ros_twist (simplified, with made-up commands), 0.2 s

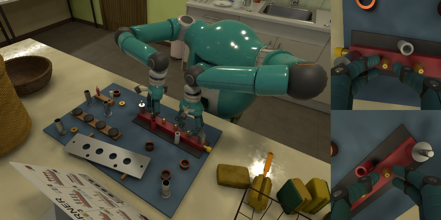R 431 -18 81, 11 -3 -99, -42 -91 -2, 19, tips 0 -19 145, 12 18 147, -12 18 146. L 389 150 79, 8 8 -99, 32 -95 -5, 19, tips 0 19 145, 12 -17 146, -12 -18 147. Base. Camera 833 493 683, -50 -54 -67, -75 66 2

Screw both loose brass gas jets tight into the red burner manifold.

right_twist: {linear: {x: -0.005, y: -0.002, z: -0.006}, angular: {x: -0.24, y: 0.04, z: 1.86}}
right_gripper: {position: 0.020}
right_thumb: {thumb_x: 0.000, thumb_y: 0.000, thumb_z: 0.000}
right_index: {index_x: 0.000, index_y: 0.000, index_z: 0.000}
right_middle: {middle_x: 0.000, middle_y: 0.000, middle_z: 0.000}
left_twist: {linear: {x: 0.002, y: 0.004, z: -0.005}, angular: {x: -0.15, y: -0.17, z: 2.03}}
left_gripper: {position: 0.019}
left_thumb: {thumb_x: 0.000, thumb_y: 0.000, thumb_z: 0.000}
left_index: {index_x: 0.000, index_y: 0.000, index_z: 0.000}
left_middle: {middle_x: 0.000, middle_y: 0.000, middle_z: 0.000}
cmd_vel: {linear: {x: 0.000, y: 0.000}, angular: {z: 0.00}}
